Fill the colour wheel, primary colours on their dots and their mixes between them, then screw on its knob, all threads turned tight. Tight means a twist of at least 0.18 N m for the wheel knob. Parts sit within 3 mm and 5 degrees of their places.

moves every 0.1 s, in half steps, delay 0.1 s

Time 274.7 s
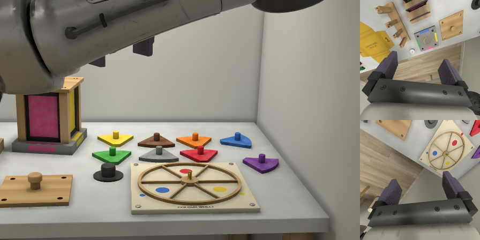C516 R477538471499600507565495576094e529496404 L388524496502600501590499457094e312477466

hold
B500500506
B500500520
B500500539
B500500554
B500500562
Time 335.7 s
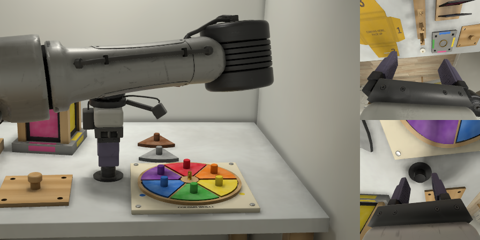C516 R468596507499600500518500402051e522531448 L360534494501600501598499482094e293487445

R500528500
R502516499
hold
hold
R498500501500500500460
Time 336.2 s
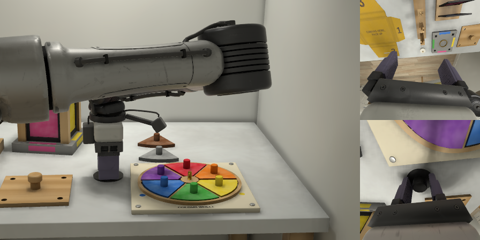C516 R468602506500600499518499402041e522533450 L360534494501600501598499482094e293487445

hold
R500500500
hold
hold
hold
R500478500500490500500
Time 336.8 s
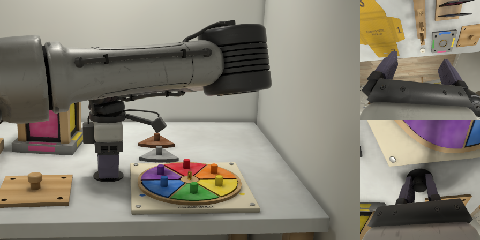C516 R468602507500600499518499402028e522533450 L360534494501600501598499482094e293487445

R501458502500474500500
R507448500503448501500
R512452497501428502500
R526460492500416500500e506478474
R538470488500412500500e508474465
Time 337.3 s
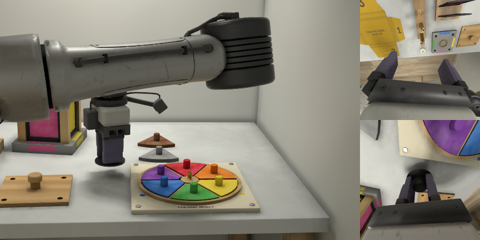C516 R469593506500600500549500413028e522530447 L360534494501600501598499482094e293487445

R547484484500410500500e507468461
R552494484500410500500e508468458
R552500484500410500500
R553500485500410500500
R552500484500410500500
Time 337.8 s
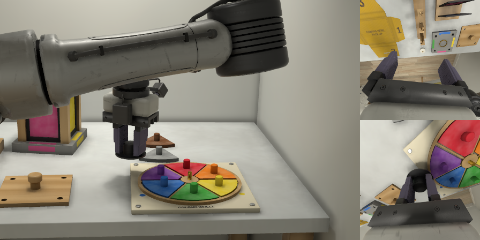C516 R480589503500600500596500473028e524522437 L360534494501600501598499482094e293487445

R552500484500410500500
R552500484500410500500
R553500485500410500500e502486467
R553500485500410500500e503492466
R552500484500412500500
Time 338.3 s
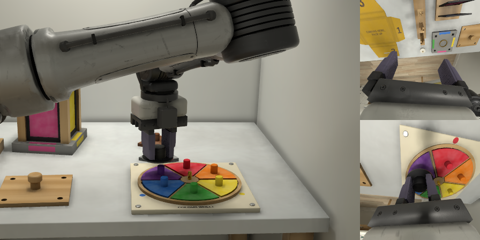C516 R494589499500600500587501550028e525516428 L360534494501600501598499482094e293487445

R550500485500414500500
R547502484500418500500
R538508488500434500500
R526514492500454500500
R512512497500476500500
